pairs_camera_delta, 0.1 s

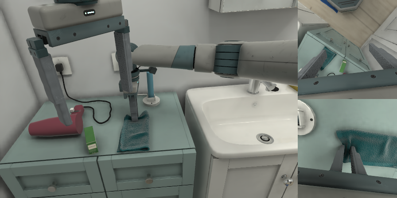R -57 71 827, 6 88 48, -2 48 -88, 19. L -92 1 376, 6 86 51, -67 42 -62, 128. Camera 500, -6 -86 -51

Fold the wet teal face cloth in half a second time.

R: position x=+1 y=+7 z=-6 rotation rx=-0.2 ry=+0.0 rz=-0.1 grip=-9 | L: position x=+0 y=+0 z=+0 rotation rx=+0.1 ry=+0.0 rz=+0.0
